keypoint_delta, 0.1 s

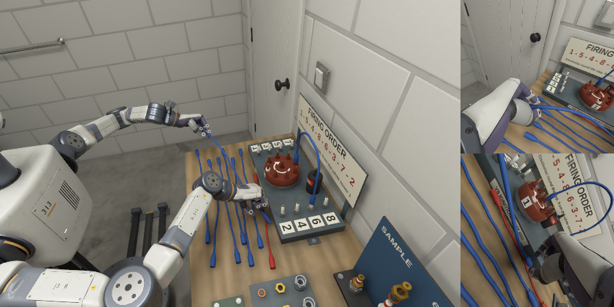R 26 701 483, 34 91 -23, 84 -18 51, 14, tips 15 27 125, 15 67 125, 6 44 74, -10 40 67, -22 39 60. L -152 605 794, 60 68 -42, -58 0 -82, 0, tips 11 -41 122, 18 -48 124, 7 -45 62, -10 -44 55, -22 -42 50. Base. Camera 1580, -7 67 74, 100 10 0

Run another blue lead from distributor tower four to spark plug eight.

R504514498502504508508499514t500500500i501500500m500500499r500500500l500500500 L500500500500500500500500500t506481493i503517491m500500500r500500500l501500500 B500500500
